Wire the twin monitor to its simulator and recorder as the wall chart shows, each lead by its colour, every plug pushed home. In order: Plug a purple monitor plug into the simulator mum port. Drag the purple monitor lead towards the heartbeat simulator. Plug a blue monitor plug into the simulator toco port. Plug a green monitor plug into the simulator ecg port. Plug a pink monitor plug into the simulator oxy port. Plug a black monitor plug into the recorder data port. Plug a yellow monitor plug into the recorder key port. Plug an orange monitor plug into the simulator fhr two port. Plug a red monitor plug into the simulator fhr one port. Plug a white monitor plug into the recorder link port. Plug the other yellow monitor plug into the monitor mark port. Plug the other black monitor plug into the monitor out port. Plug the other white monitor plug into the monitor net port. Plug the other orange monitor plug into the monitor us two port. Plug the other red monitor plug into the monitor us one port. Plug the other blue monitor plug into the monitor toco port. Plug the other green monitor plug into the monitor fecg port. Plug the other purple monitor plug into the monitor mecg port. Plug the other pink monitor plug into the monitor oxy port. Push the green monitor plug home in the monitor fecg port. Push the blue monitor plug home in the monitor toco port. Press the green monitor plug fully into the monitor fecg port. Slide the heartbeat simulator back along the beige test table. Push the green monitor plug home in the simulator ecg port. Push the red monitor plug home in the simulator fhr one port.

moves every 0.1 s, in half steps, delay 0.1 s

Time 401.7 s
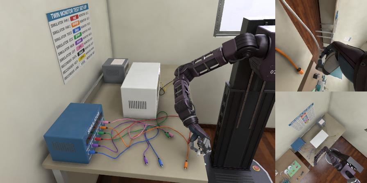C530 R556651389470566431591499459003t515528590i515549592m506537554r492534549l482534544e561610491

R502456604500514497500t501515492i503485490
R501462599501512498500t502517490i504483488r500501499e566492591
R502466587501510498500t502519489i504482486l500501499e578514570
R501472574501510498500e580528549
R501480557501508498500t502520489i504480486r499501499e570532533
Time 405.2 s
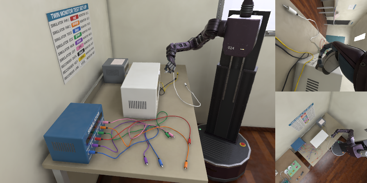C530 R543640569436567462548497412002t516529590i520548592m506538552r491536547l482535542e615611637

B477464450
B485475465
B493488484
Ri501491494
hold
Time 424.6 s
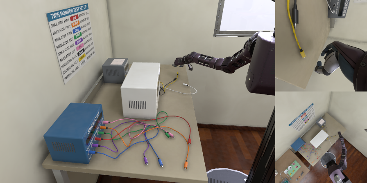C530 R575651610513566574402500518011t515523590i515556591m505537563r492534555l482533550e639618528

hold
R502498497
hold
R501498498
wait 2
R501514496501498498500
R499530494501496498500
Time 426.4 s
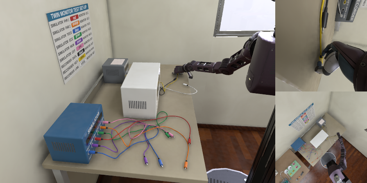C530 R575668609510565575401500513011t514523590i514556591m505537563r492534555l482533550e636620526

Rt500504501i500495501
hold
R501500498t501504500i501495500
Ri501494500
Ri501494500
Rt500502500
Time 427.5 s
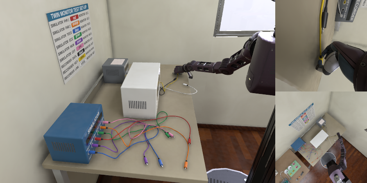C530 R575668609510565575401500513003t514528590i515549591m506537559r492534553l482533548e636620526

R501480498r500500498
R499460494500498500500t503518490i504483489m500500497r500500498l500500498
R495440479500490500500t502514492i503487491r500500498l500500498e535496505
R489434460500478500500t501509495i502491495m500500498r500500498
R480452434500464497500t500510494i502490494m500500498r500500498l500500498
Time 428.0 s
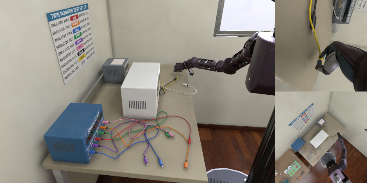C530 R574658605504566575400500506003t515527591i515548592m506537555r492534550l482533545e643619527

R472474412500450497500t501512493i503488493m500500498r500501498
R466490400498442499500t501514492i502486491l500501499
R467492398498442499500t502517491i504485490m500501498r500501499l500501499
R469494399498442499500t502518489i504483488m500501499r500501499e534448529
R469494399498442499500t502520488i504482487l500501499
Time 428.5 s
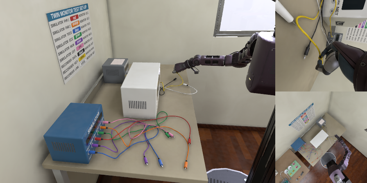C530 R565654581471566569409502459003t515527590i515548592m506538553r492535548l482534543e656609533

R467492401498442499500
R466492400498442499500r499501499
R465490401498442499500
R463490400498440499500
R463490403498440499500
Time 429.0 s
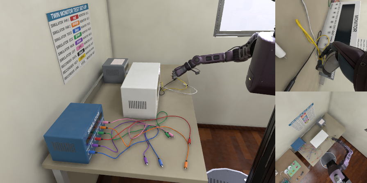C530 R556652556442567546440503420003t515528590i515548592m506538553r491536547l482535543e655606535

R464492406500442500500
R466492412501448498500
R470494425501456498500
R477494442498464499500
R483496458498474499500
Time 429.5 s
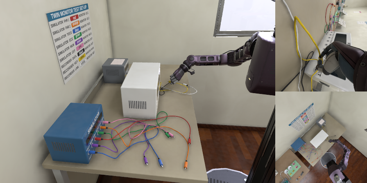C530 R548650535428567518479504402003t515528590i515548592m506538553r491536547l482535543e645611533

R492498477500486500500t503518489i504483488
Rt502513493i503487492m500500499r500501499
Rt501509495i502491494
hold
R497500500498500499500
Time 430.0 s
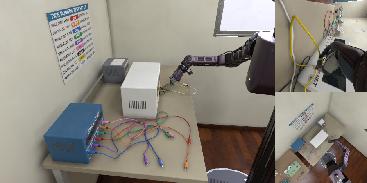C530 R547650532427567514485504401003t515528590i516548592m506538552r491537546l482535542e643612533

R485500511498500496500i501491495m500500501
R471500524499498492500
R460504533498498489500
R460512533496498488500
R473526520499498492500t501510495i502490494
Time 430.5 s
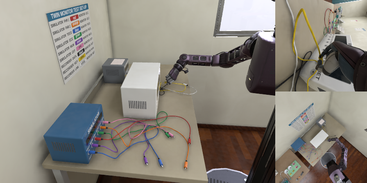C530 R540652538432573511487502401003t515527590i515548592m506538553r491537546l482535542e631612532

R491540506t501512494i503488493
R500546500i502489493
R501548498t501509496i502491495
R500544497
R502534497
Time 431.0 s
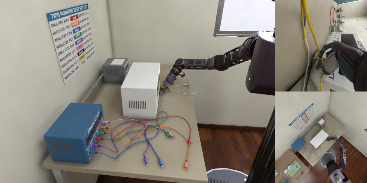C530 R538664539433574510488503401003t514528590i517548592m506538553r491537546l482535542e625615528

R513516492
R524498487
R524480483
R518470478
R508464479
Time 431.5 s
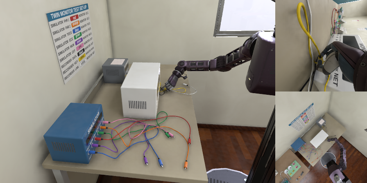C530 R543663536433574511487503401003t514528590i516548592m506538553r491537546l482535542e632616529

R499464477
R488472482
R481486489
R485494494
hold
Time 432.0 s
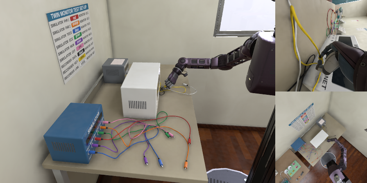C530 R540657533433574511487503401003t514528590i516548592m506538553r491537546l482535542e632615530

hold
hold
R520496497e523492509
R538492498496504502500
R556490515490514507500
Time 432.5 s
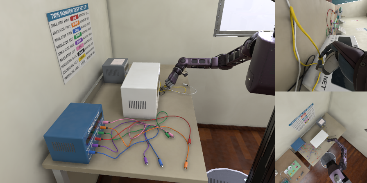C530 R544657533433574511486502401003t514528590i516548592m506538553r491537546l482535542e636614531

R563492532482526512500
R560494547475536514500t502510495i501490494
R552496554471540516500t502512494i502488493
R550498560473542518500t502514493i503487492
R556498562473544518500t502516491i503485490
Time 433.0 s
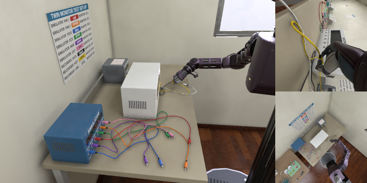C530 R558655545428568517458478412003t515528590i515548592m506538553r491537546l482535542e654615529

R566500566477546515500t503518489i504484488e561514472
R575502570480548515500t503520488i504482487e561512470
R584504572487548511500e562508465
R591506572493548507500e561506462
R597508571498546503500
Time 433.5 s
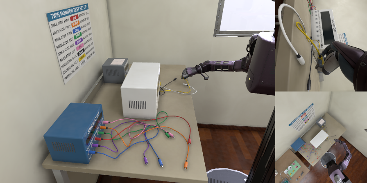C530 R578655565432564536431460440002t516528590i515548592m506538553r491537546l482535542e670617521

R598508569500546500500
R598508569501546498500
R596508568501544498500e535502471
R593508566500542500500e526502477
R585508563502540501500e518502481
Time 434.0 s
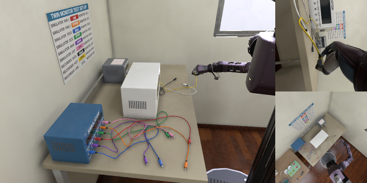C530 R604657584451564559413459471002t516528590i515548592m506538553r491537546l482535542e681618514

R572508554500534500500e510504485
R559506544501528498500e504504491
R544504531501522498500
R531502522501516498500t500515492i503485490
R515500510t500510495i502490494m500500499
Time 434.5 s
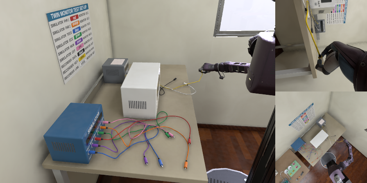C530 R620658595466564569409459492002t516528590i516548592m506538553r491537546l482535542e683619511

Rt500508496i502491495
hold
hold
hold
hold
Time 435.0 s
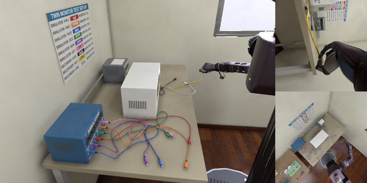C530 R620659596466564570409460493002t515528590i518548592m506538552r491537546l482535542e683619511

R496500499
hold
hold
hold
R497478498
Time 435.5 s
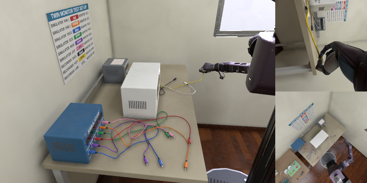C530 R620659596466564570409460493002t515528590i518548592m506538552r491537546l482535542e682619511

R493456495500498500500
R490432493500494500500
R485418490500490500500e534442522
R468416472500482500500e533438523
R446424452500474500500e522452518
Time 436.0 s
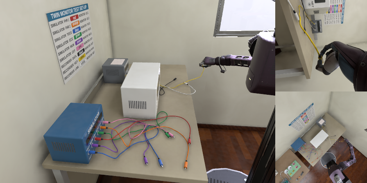C530 R616642593462564567409460486002t515528590i518548592m506538552r491537546l482535542e690607515

R426452428500466500500t502510495i500489493m500500501
R414480414501460498500t502512494i500487492
R408496408501456498500t503515492i502486490
R407500407501456498500t503517491i504485489e474502523
R408504405502456497500t503518489i504483487e468498531
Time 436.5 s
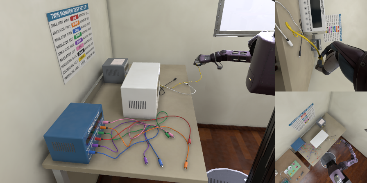C530 R595636571442564550419461456002t516528590i515548591m506538553r491537546l482535542e688604520

R409506406506454495500t502519489i504482487e460496535
R409512404509452494500e449498540
R410518402513450492500e440496543
R413526404515448489500e429496545
R414530407518448488500e417498544
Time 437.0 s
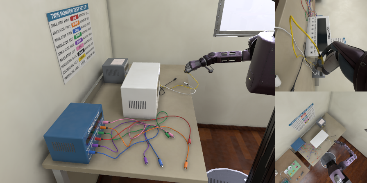C530 R572640546430565529443472423002t517528590i516548591m506538553r491537546l482535542e675602530

R415530413519448487500
R418530425520450485500
R419532455524452480500
R421536483525458476500
R426538504522468476500
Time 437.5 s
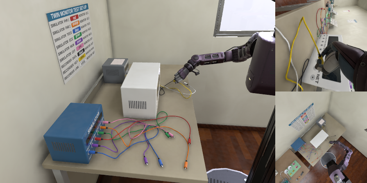C530 R551649530432572512478495403002t517528590i516548591m506538553r491537546l482535542e648607536

R434540510516480482500
R451534507507490490500
R466526503
R483514500t500517490i504484489
Rt499515491i503485490
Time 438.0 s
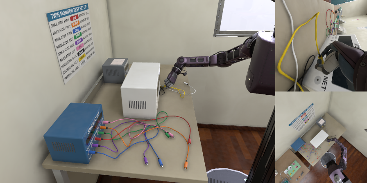C530 R540657532437577510488503401002t517528590i515548591m506538553r491537546l482535542e630611532

R501500498t498510495i502490494m500500499
Rt498508496i502492495
hold
Ri501491495
R501498498
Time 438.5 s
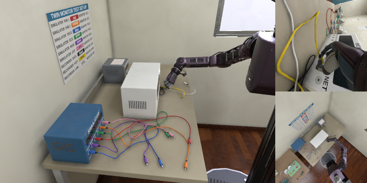C530 R540658532437577510487503401002t514528590i516548592m506538552r491537546l482535542e630611532

R503498500
hold
hold
hold
R493496503500502490500
R487494505500506483500
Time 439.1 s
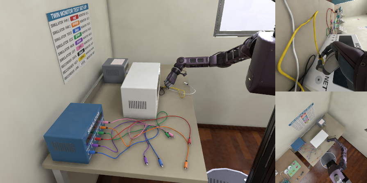C530 R540658532437577510487503401003t514528590i515548592m506538552r491537546l482535542e629611532

R483498503500504486500t502509496i502490494m500500501
R486502495500502493500t502508496i502491494
R489504492
R489502495i501491495
R491500499
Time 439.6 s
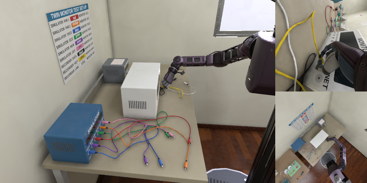C530 R536658533444582512485504401003t515528590i517548591m506538553r491537546l482535542e624610531

R492496501
R490496503t500511496i500490494
R488498504t500512494i500488492
Rt500511496i499490494
R494498498t501512494i500488492
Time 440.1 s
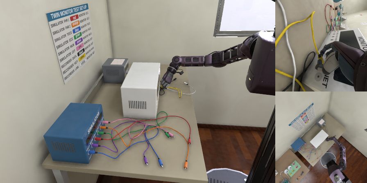C530 R535658534444582512485504401002t516528589i518548591m506538553r491537546l482535542e622610531

Rt502514493i501486491
Rt502516491i502484489
Rt502518490i503483488
Rt502519489i504482487
R497498500
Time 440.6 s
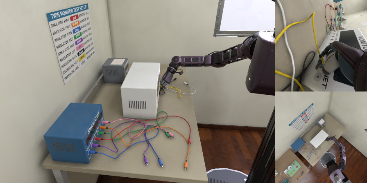C530 R534658533444582512485504401002t515528589i516548591m506538553r491537546l482535542e621610530

R494500501
R492500501
R489498502
R488498504507500500500
R489498502521500498500
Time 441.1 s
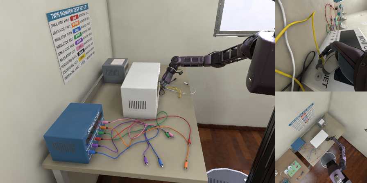C530 R534658534445582512485504401001t515529589i516548591m506538553r491537546l482535542e620610530

R489496502520502497500t502517491
R489494502496502502500
R486496502
R484496501506500502500
R483496503513500499500
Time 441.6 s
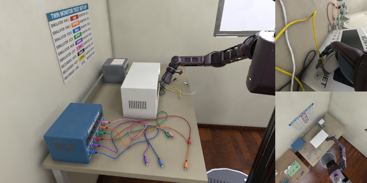C530 R534658534445582516485509401001t515529589i516548591m506538553r491537546l482535542e620610530

R483496503494502501500
R484496501480502503500
R489498502485502504500
R492498501
R496498499
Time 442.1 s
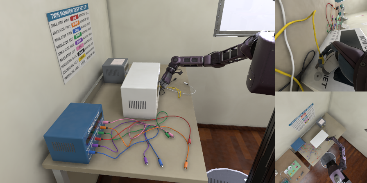C530 R533658533444582512485505401001t516529589i516548591m506538553r491537546l482535542e620610530

R497498498
hold
R497496498498500499500
hold
hold
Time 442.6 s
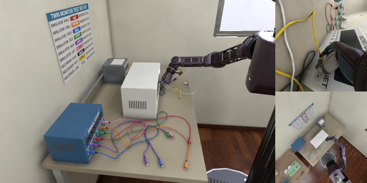C530 R534658533444582512485504401001t515529589i516548591m506538553r491537546l482535542e620610530

R498496499t501510495i502489494
R500496500t500501500i500499500
R500498500t500498500i500502500
Rt500496501i499504500
R500498500501500508500e511498505
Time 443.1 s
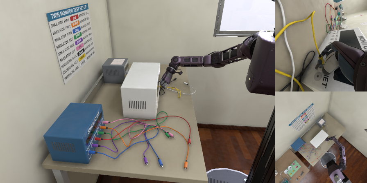C530 R534658533444582512485504401004t515527589i516550592m506538553r491537546l482535542e620610530

R503496500503500517500t500498500
R506496499504500522500t500501499
R507496497503500524500t500501500i500502500m500499502r500500501l500500501
R505498496502500521500m500499504r500498503l501498502
R504498498503500517500m500499504l501498502
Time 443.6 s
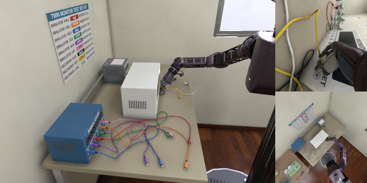C530 R534657534432572513484503401007t515525590i515553592m506537554r491536547l481535543e628613530

R501498498502500511500t499499501i499501500m500500505r500498505l500499502
Rm500500505r500499503l500499504
hold
Rm500500503r500500502
Rl500500502
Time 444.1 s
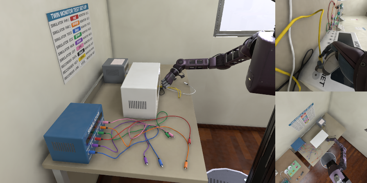C530 R534657534427567514484503401009t514524591i515554592m506537562r491534553l482533548e629614530

Rr500500502
Rr500500502
R501500496l501500501
hold
Rr500500501
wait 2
Rt500505500i501495500
hold
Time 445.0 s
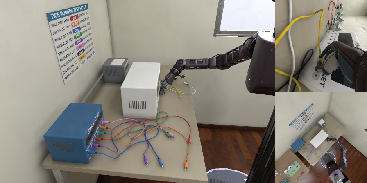C530 R534657533427567514484503401008t514525591i515554592m506537562r492534555l482533550e629614530

Ri501495500
Rt500497500i500497500
Rt501504496i501493496m500500499r500500499
Rt502513492i503487491m500500497r500500497l500500498
Rt503520488i504483487
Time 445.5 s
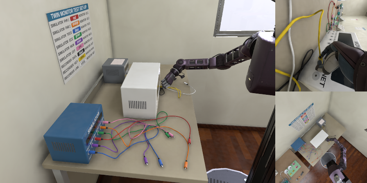C530 R534657533427567514484503401003t515527590i515549591m506537562r492534555l482533550e629614530

Ri504483488m500500497l501500498
Rt502520488i504482487m500500497r500500498l501501498
Rr500500498
Ri504481487m500500497r500500498l500500498
hold
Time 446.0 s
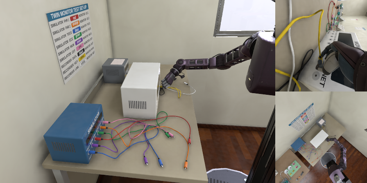C530 R534657533427567514484503401002t515528590i516549592m506537557r492534551l483533546e629614530

Ri504481486m500500498r500500498l500500498
R498498499500498500500t503519488m500500498r500500498
R494498501
R490498503
R488496504m500501499r500501499l500501499
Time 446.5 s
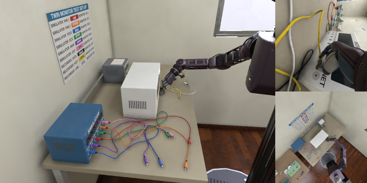C530 R534657534427567513485503401002t515528590i516549592m506537554r492534549l482533544e628614530

R487498505508500499500
R488498504522500496500
R488498504535500495500
R488500504539502493500r500501499l500501499
R488500504541502495500
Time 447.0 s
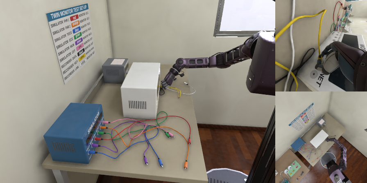C530 R534657534430566526486523404003t517528590i516549591m506538553r492535548l482534543e629611532

R488498504541502495500
hold
R487498505493500503500
R487498508469500505500
R487498508464500506500
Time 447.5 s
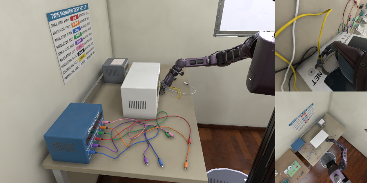C530 R533657534430565531487530406003t517528590i516549591m506538553r492535547l482535542e628610532

R488498506463502508500
R488500506461502507500
hold
R489500505507500500500t499519489r499501500
hold
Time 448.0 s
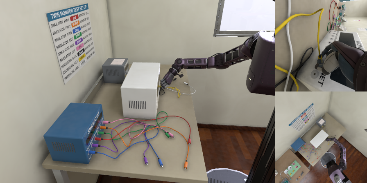C530 R532657534428568517486510401003t517528590i516549591m506538553r492536547l482535542e626613530

R489500505493502503500
R491500506479502505500
R493500503
R497500500e500496503
R501500498e505494506
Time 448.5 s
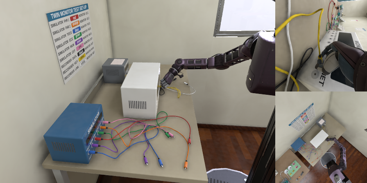C530 R533657534427567513485504401003t517528590i515549592m506538553r491536547l482535542e626613530

R501500498498500499500
hold
R500500497500500500500
Rt499518489i504480485
hold
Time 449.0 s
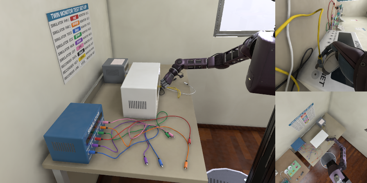C530 R533657534427567513485503401003t516528590i515549592m506538553r491536547l482535542e627613530

Rt499510495i502489493
R500500500t501500500i499500500
Rt501498500i500502500
Rt501495501i500504500
Rt500495500i500504500
Rt500497500
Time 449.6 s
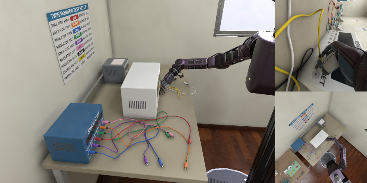C530 R533657534427568513485503401007t516525590i515552592m506538553r491536547l482535542e627613530

Rt499499500m500499503r500498502l500499503
Ri500501499m500499506r500499503
Rt499500500m500499506r500499506l501498505
Rt499500500m500500505r500499504l500500503
R501490498m499500504r500500503l500500502
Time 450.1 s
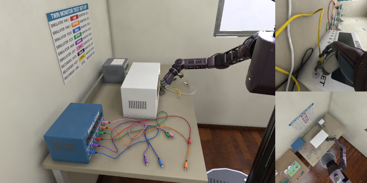C530 R533657534427568513485503401010t515524590i515555591m506536559r491535552l482533547e627613530

R501478498r500500502l500500501
R507464497l500500501
R515456496
R522456493r500500501l501500501
R523462495
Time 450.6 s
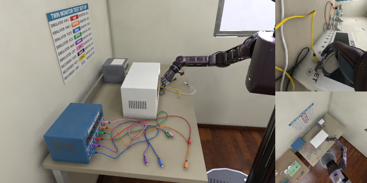C530 R535649534427567513485503401010t515524590i515555591m505536562r491534554l481534549e631609533

R518476496
R508488496
Rl500499501
Rr500499500
hold
